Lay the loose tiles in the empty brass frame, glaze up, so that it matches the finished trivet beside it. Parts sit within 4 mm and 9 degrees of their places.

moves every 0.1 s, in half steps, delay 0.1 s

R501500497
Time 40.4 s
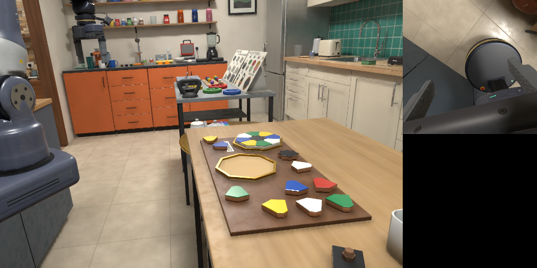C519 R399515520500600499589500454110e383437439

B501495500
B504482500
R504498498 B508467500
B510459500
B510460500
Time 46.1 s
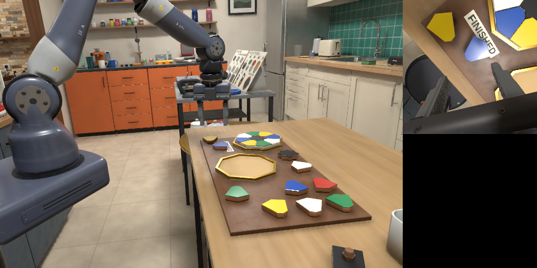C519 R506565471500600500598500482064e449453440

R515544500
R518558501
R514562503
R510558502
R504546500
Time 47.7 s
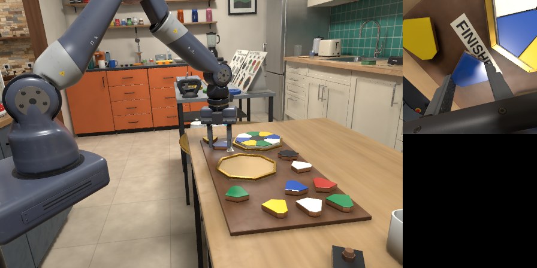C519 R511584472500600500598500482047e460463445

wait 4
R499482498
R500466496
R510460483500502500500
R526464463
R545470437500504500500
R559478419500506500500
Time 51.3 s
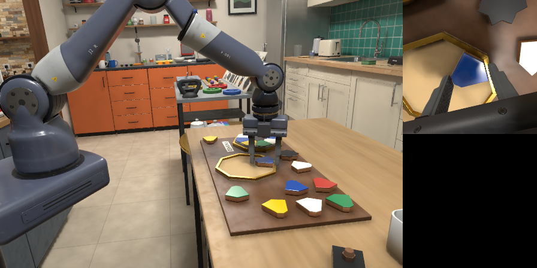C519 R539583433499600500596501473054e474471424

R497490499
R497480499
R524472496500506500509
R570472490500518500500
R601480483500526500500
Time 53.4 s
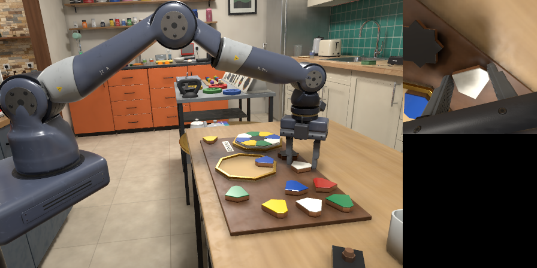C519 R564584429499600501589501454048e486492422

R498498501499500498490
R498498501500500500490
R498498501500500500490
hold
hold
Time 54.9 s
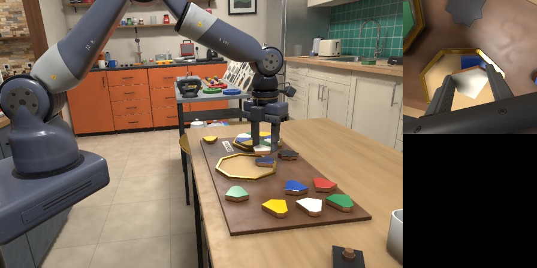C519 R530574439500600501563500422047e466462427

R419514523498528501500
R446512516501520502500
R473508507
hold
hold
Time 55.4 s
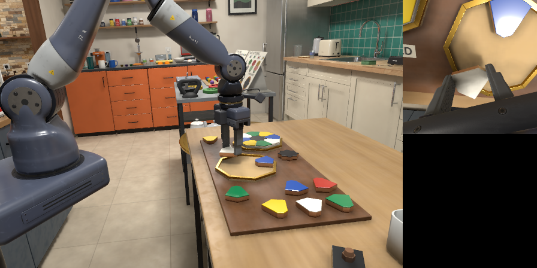C519 R517577442499600500550500413047e460458429

hold
R501504497
R503510497
R506512498
R506512498499502498500
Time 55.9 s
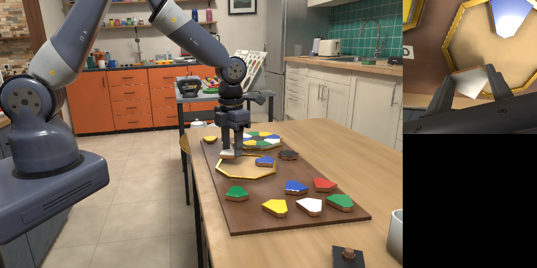C519 R518579442499600500550501413047e462459429

R501512497
R497512499
R498510501
R498508501
R498504501
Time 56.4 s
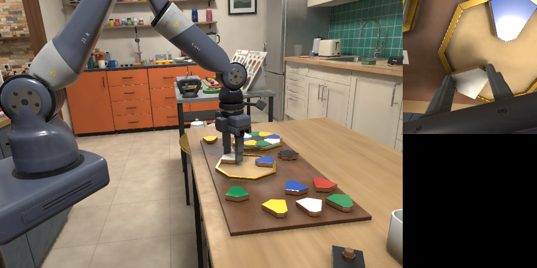C519 R519582442500600500549500413047e463461429

hold
hold
R498500501500500500510
R497500499500500500507
hold
hold
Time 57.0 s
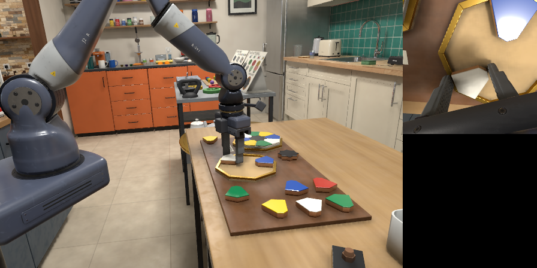C519 R518583442500600500549500413054e463461429

R500492500
R500480500
R506470493500500500509
R515466479
R530470459
R549476440500502500500
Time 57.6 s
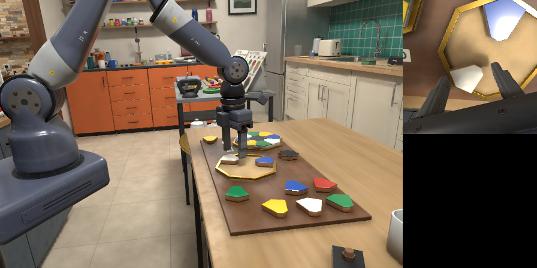C519 R521576439500600500549500413063e462459426

R558486428500504500500
R564494421500504500500
R562498422500504500500
R563500419500504500500
R564504421500504500500
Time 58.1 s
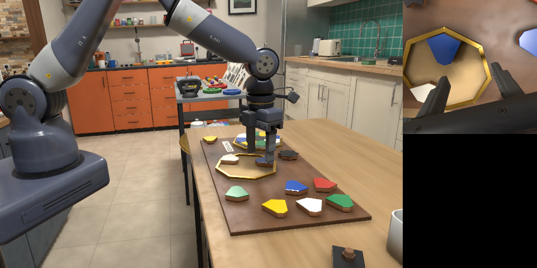C519 R538574418499600500546501411063e471467415

R561510424499504498500
R552512433497504499500
R536510452
R521508474
R509502490
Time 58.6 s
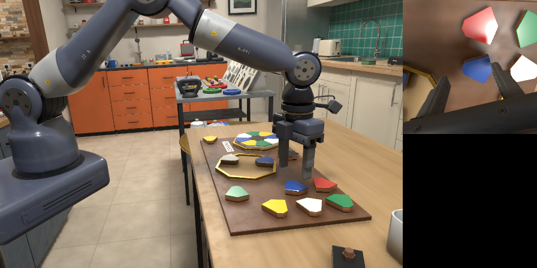C519 R552577401499600500544500410063e479478408

hold
hold
hold
R498516501
R497530499
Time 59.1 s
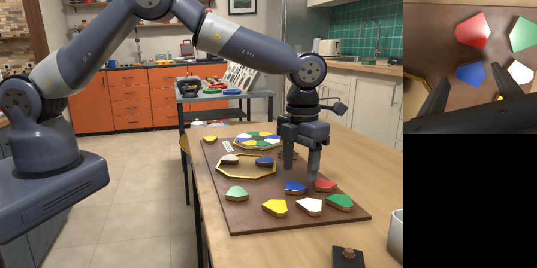C519 R553578401499600500544500410063e479478408

R497532499502502499500
R498522501
R498514501
R498506501499500498460
R498500501499500498460
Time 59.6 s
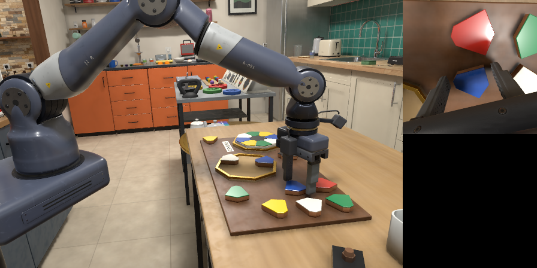C519 R552584400500600500543500410056e481481407

R499498503500500500460
R499498503500500500460
R498498501500500500490
R498498501500500500490
R498498501500500500490
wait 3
R499482498
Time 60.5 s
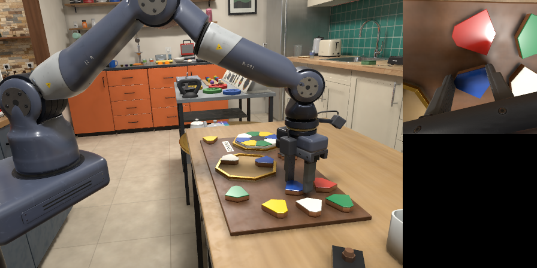C519 R552584401500600500543500410047e481481408

R496466502
R488460507500512500500
R475462517500526500500
R460468530500542500500
R447476540500556500500
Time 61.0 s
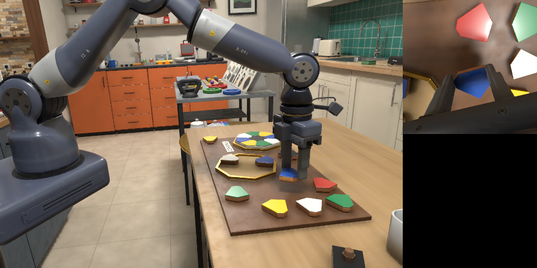C519 R548575404500600500525500403047e475473410

R441486545500566500500
R439496545501568502500
R437500546501568502500
R439498545500568500500
R439500545500568500500
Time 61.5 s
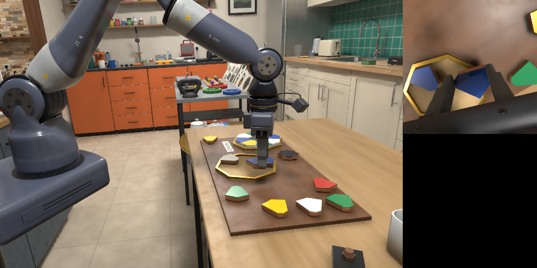C519 R531574417500600499463500407047e466461416

R439504545502570499500
R441508545502568499500
R444512541500564500500
R457512531501548502500
R470510521501532502500
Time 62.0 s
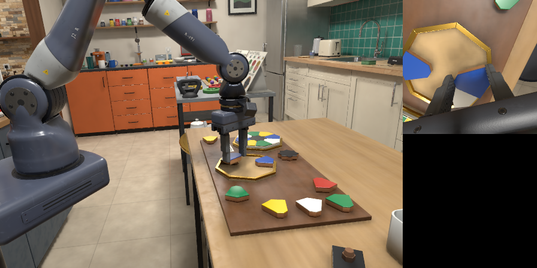C519 R516576428500600499417500444047e459456422

R485504511500516500500
hold
hold
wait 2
R500506500502502499500
R502512499
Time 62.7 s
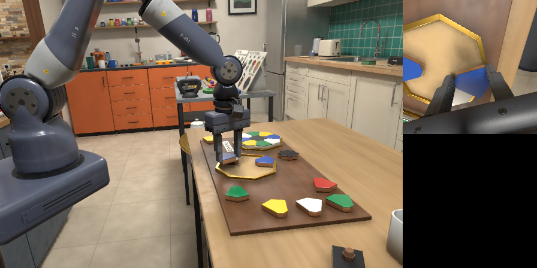C519 R515577429500600500413500450047e459456422

R502514499
R504512500
R503512501
R500512500
R497510499
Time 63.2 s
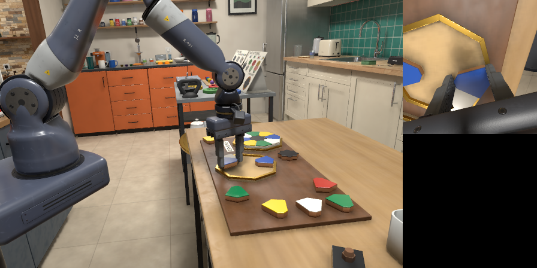C519 R516581429500600500413500450047e461458422

R496508500
hold
hold
R500502500500500500510
R500502500500500500507
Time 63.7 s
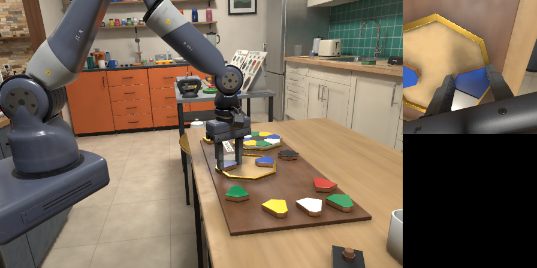C519 R515583429500600500413500450050e462458422

hold
R497498499
R497496499
R500486500
R501474497500498500510
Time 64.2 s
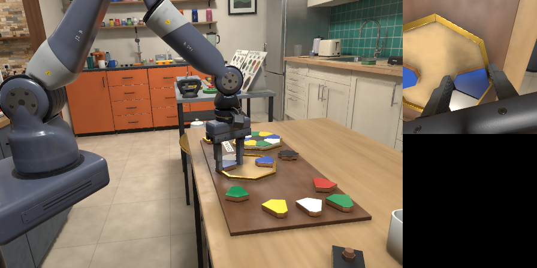C519 R515582429500600500413500450054e461458422

R509468485500494500500
R522466471500490500500
R537472450500482500500
R551480431500474500500
R560490420500470500500
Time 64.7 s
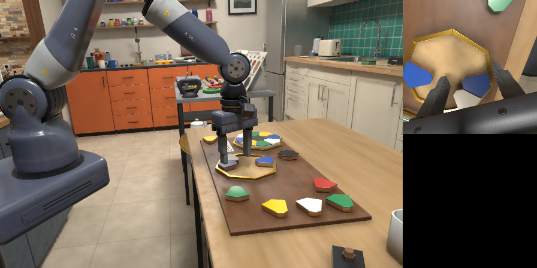C519 R522575420500600500419500441064e462458417

R561496418498470501500
R561500418498470501500
R562500420500470500500
R560500420500472500500
R560502420499470498500
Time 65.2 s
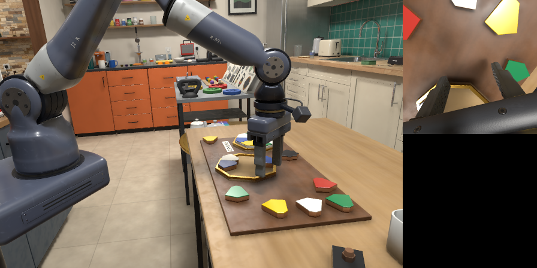C519 R539574398499600501439500420064e471468405

R558508421499470498500
R556512426499474498500
R543510443497480499500
R528508462497486499500
R514504481499492498500
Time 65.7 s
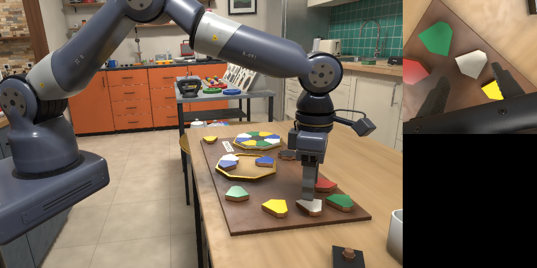C519 R554576379499600500460500408064e480482397

hold
hold
hold
hold
R498514501
R498530501
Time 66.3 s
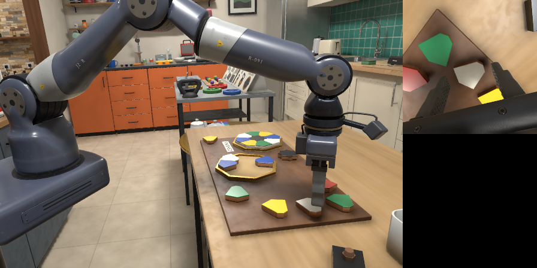C519 R555577378500600500462500407064e480484396

R498532501
R499522503
R499514503
R498506501500500500460
R498500501500500500460
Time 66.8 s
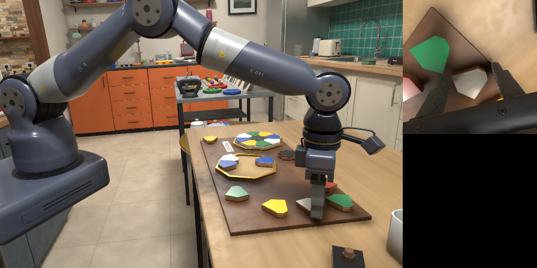C519 R555584378500600500462500407064e482487396

R499498503500500500460
R499498503500500500460
R498498501500500500490
R498498501500500500490
R498498501500500500490
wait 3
R498482501
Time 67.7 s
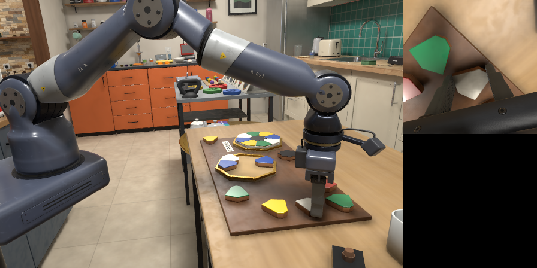C519 R555584378500600500462500407047e482487396

R497466503500502500500
R495460509500512500500
R492464517500524500500
R486468530500542500500
R480476541500556500500
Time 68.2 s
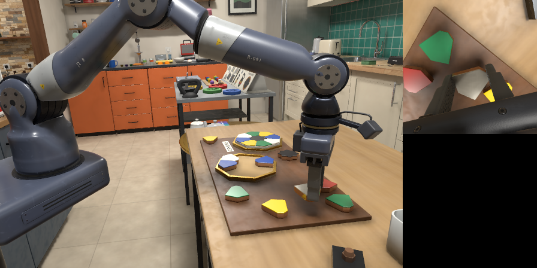C519 R553575382500600500446500416047e479480398

R478486546500564500500
R479494548501566502500
R477498549501568502500
R477498549500566500500
R478498546502566499500
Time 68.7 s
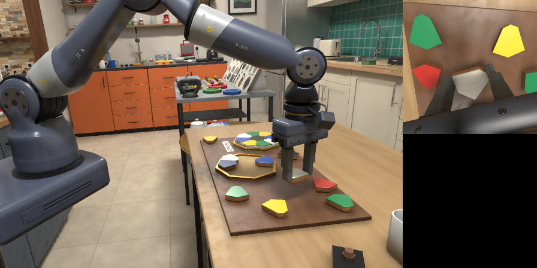C519 R548574395499600500407499464047e475473405

R479498548502566499500
R477498549500568500500
R477498549500566500500
R478500546500566500500
R478502546500568500500
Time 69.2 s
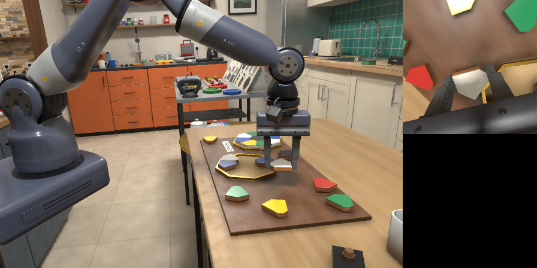C519 R542574408500600500404499527047e472468412

R478504546500566500500
R479506548500566500500
R479508548500566500500
R479510543500562500500
R484508533500548500500
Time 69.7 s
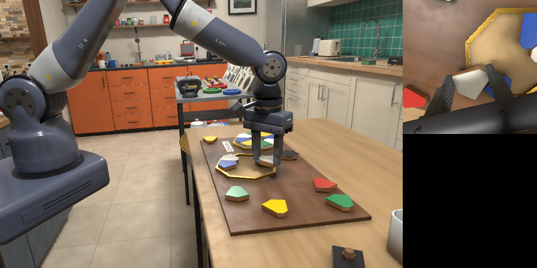C519 R537576421500600500437500578047e470466418

R490506522500532500500
R494502511500516500500
hold
hold
R497504499502502499500
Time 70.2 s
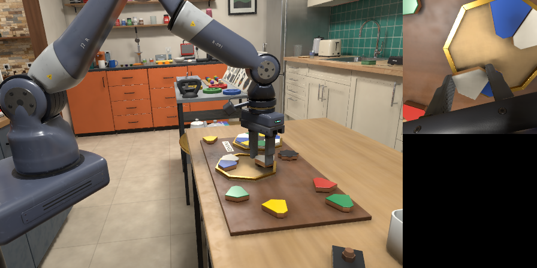C519 R535577423499600500450500586047e469465419

R496510502
R494514502500502500500
R494512502
R494512502
R498512501
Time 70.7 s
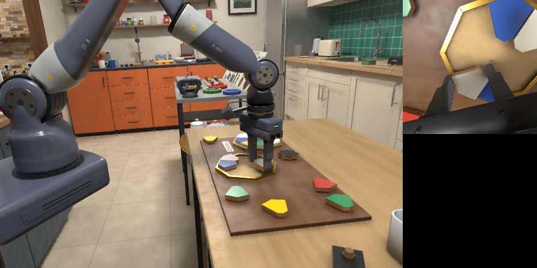C519 R534581424499600500451500587047e471467420

R500510500
R502508499
hold
hold
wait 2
R497500499500500500510
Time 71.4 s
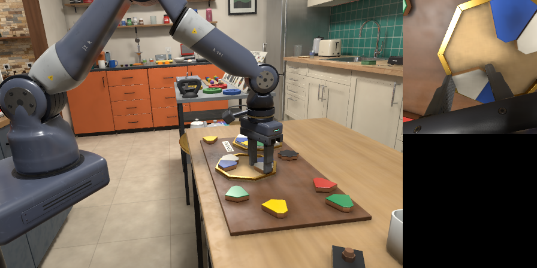C519 R535583424499600500451500587047e472468420

R497500499500500500507
hold
hold
R500492500
R500480500
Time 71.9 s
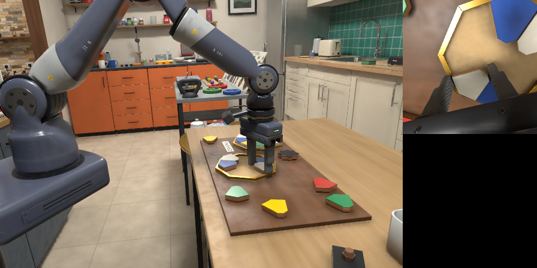C519 R534583424499600500451500587054e471468420

R498470490500498500510
R496466471
R496470443500496500500
R496476415499492498500
R495484396500490500500
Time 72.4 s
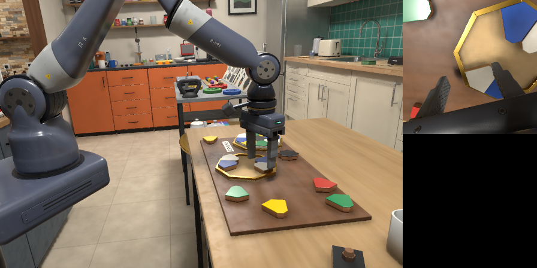C519 R534575415500600500449500586064e468463414

R495492389500490500500
R495502389500490500500
R493508392500490500500
R494512409500492500500
R495512432498494501500
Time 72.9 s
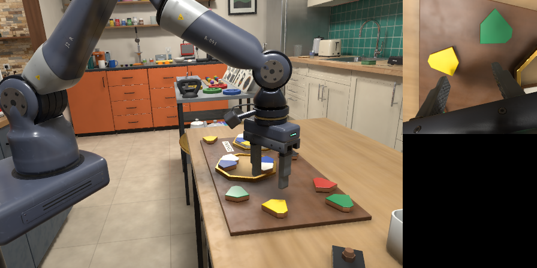C519 R533575385500600501441499580064e468466399

R499510461497496499500
R497504484
hold
R498498501500500500500
hold
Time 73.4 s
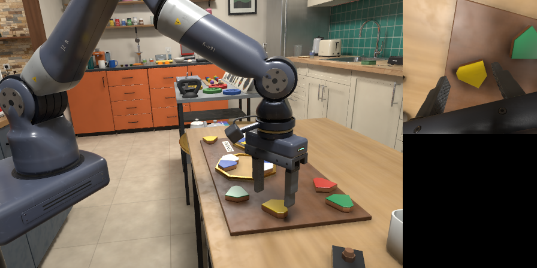C519 R533577378500600500439500579064e468467396

hold
R499514503
R500530504
R499530503
R498524501
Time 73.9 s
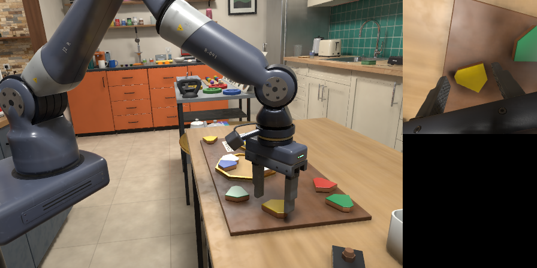C519 R533582378500600500439499579064e470469396

R498514501
R498506501500500500460
R500502500500500500460
R500500500500500500460
R500498500500500500460
